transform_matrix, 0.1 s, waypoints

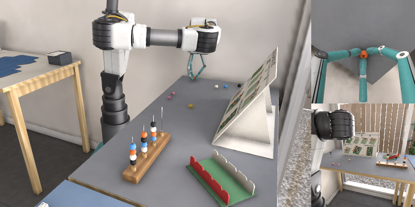R 415 218 818, 0 1 -100, -100 9 0, 13, tips 0 -11 199, 12 7 199, -12 7 199. Base. Camera 421 -1143 1283, -15 89 -43, 99 16 0
matrix: -0.089 -0.996 0.002 0.415 -0.996 0.089 0.006 0.218 -0.006 -0.001 -1.000 0.818; gripper: 0.013; thumb: 0.000 -0.011 0.199; index: 0.012 0.007 0.199; middle: -0.012 0.007 0.199
base: 0.000 0.000 0.000

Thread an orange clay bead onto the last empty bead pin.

matrix: -0.100 -0.995 -0.002 0.410 -0.995 0.100 0.002 0.180 -0.002 0.002 -1.000 0.853; gripper: 0.001; thumb: 0.000 -0.002 0.196; index: -0.003 -0.001 0.193; middle: 0.002 -0.001 0.194
